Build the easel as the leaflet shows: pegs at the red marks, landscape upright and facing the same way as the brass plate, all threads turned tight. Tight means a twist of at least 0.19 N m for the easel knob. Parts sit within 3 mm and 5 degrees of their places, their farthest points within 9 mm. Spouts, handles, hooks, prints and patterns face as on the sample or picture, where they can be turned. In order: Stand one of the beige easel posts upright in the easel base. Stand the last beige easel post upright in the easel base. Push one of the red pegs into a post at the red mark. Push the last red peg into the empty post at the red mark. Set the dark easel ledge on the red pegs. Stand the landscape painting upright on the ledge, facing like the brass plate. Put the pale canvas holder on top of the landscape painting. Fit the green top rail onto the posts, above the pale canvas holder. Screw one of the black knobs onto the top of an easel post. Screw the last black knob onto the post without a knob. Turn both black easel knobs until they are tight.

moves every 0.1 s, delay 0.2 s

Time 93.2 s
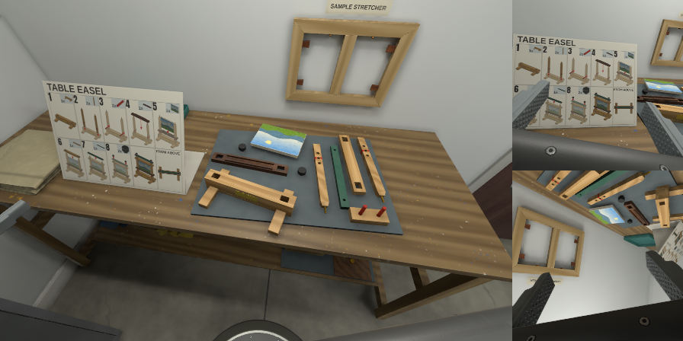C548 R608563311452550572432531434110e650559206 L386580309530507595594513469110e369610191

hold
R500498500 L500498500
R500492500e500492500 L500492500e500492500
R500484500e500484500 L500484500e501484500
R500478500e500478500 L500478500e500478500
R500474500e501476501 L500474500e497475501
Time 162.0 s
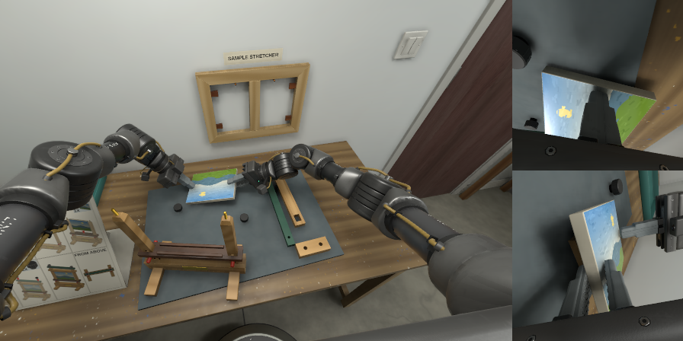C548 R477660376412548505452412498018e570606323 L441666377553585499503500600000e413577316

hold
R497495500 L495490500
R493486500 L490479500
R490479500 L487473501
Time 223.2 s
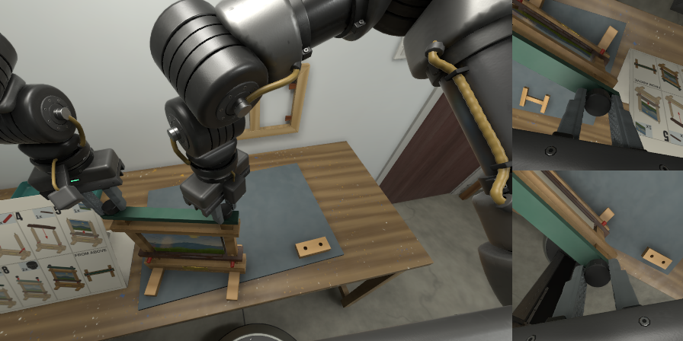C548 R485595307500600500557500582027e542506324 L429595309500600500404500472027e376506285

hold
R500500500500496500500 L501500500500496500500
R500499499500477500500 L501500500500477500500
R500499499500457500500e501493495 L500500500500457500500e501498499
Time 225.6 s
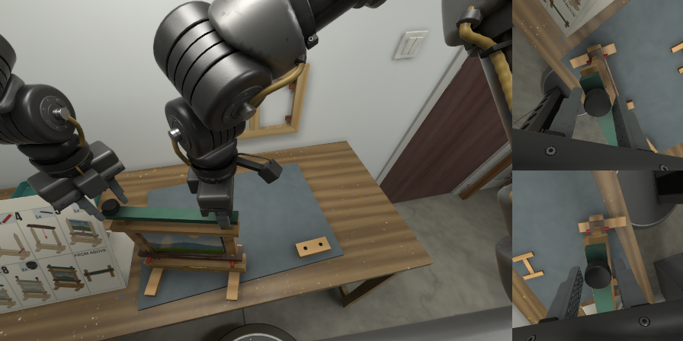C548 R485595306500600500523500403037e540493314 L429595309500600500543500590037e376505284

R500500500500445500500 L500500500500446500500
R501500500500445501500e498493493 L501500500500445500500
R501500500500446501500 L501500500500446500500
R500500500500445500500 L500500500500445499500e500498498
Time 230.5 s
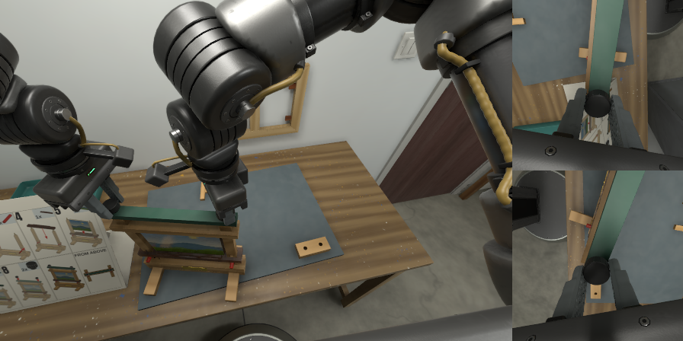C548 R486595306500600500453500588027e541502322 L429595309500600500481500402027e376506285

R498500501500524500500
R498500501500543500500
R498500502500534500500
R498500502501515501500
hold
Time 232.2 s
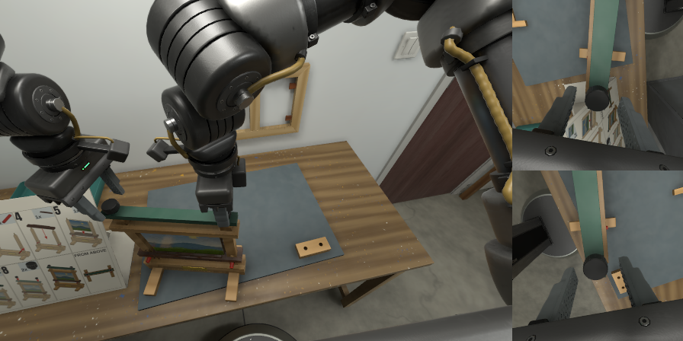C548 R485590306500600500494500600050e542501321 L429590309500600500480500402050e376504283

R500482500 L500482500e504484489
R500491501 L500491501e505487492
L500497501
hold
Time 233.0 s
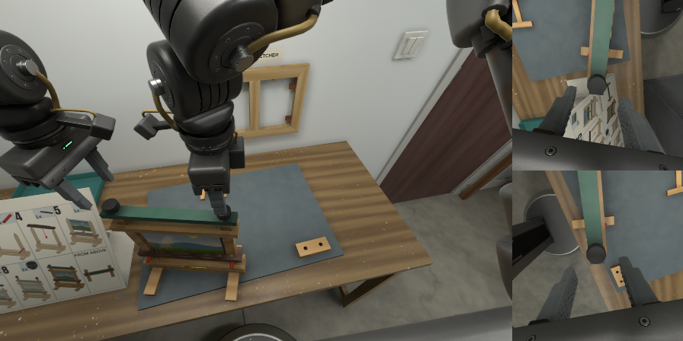C548 R485581306500600500494500600050e545495317 L429581309500600500480500402050e377496277

hold
hold
hold
hold
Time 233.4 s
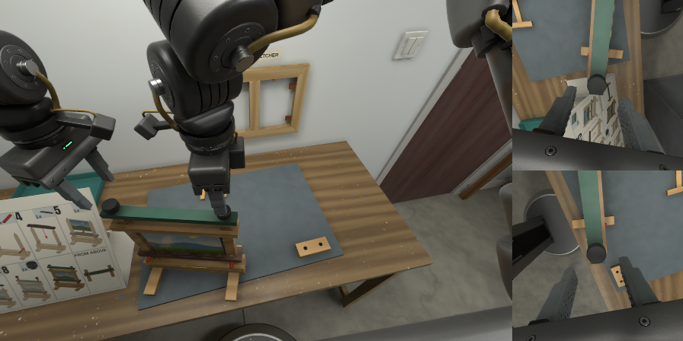C548 R485581306500600500494500600050e545495317 L429581309500600500480500402050e377496277

done
